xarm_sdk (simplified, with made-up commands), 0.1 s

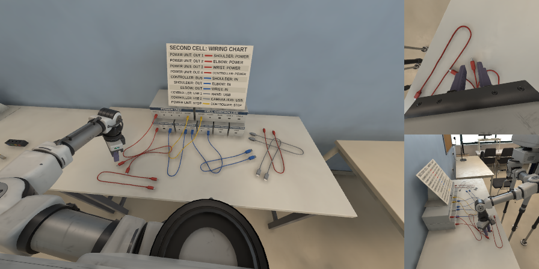R 561 459 72, -24 24 -94, 71 70 0, 26. Base. Head 5 49. Camera 248 7 635, 66 6 -75, 9 -100 0
arm.set_servo_cartesian([560.9, 459.1, 71.5, -180.0, -20.1, 134.5])
arm.set_gripper_position(199)
base.move(0.0, 0.0, 0.0)
head.move(5.1, 48.7)

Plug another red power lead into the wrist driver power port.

arm.set_servo_cartesian([561.7, 463.2, 61.6, -180.2, -20.4, 135.5])
